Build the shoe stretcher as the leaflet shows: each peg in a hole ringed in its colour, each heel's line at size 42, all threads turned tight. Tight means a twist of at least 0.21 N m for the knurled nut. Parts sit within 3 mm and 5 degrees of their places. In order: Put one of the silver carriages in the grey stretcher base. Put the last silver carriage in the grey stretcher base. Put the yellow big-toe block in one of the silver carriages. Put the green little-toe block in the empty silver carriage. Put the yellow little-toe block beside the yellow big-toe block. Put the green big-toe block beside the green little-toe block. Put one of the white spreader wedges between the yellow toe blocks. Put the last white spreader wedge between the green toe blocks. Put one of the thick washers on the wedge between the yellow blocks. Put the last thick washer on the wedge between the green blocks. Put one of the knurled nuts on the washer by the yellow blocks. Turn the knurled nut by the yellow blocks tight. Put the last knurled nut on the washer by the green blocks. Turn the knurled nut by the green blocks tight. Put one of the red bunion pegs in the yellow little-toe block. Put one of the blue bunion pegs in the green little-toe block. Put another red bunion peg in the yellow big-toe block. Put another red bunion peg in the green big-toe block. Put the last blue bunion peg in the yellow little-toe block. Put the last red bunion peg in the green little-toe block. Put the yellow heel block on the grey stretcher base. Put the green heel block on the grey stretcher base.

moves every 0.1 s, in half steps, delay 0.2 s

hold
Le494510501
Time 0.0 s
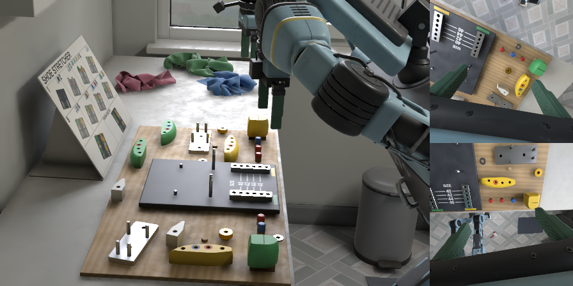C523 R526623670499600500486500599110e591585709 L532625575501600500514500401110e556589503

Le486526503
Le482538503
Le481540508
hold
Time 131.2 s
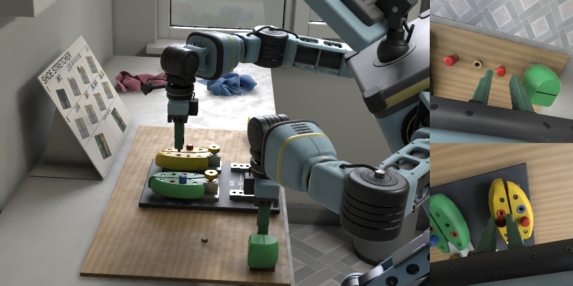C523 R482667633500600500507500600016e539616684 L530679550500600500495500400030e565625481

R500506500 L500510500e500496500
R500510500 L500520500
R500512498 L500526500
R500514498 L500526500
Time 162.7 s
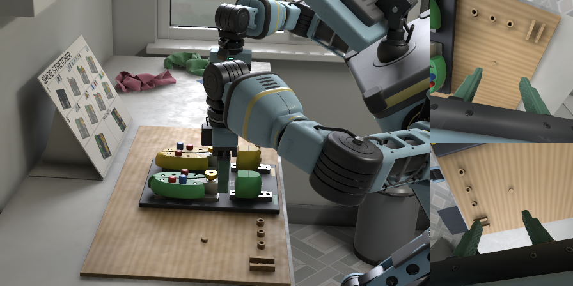C523 R515652684500600500400500507068e570607736 L508653551500600500500500400064e555614492

hold
hold
hold
hold
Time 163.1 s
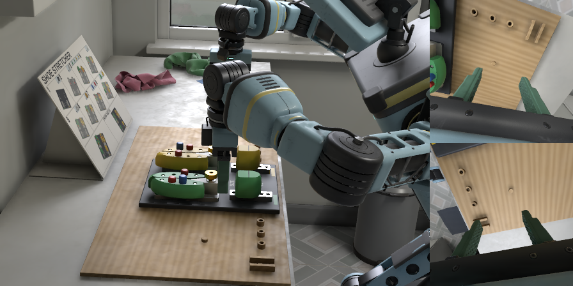C523 R515652684500600500400500507068e570607736 L508653551500600500500500400064e555614492

hold
hold
hold
hold
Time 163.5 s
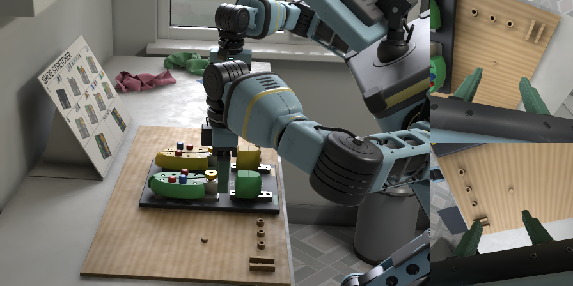C523 R515652684500600500400500507068e570607736 L508653551500600500500500400064e555614492

done
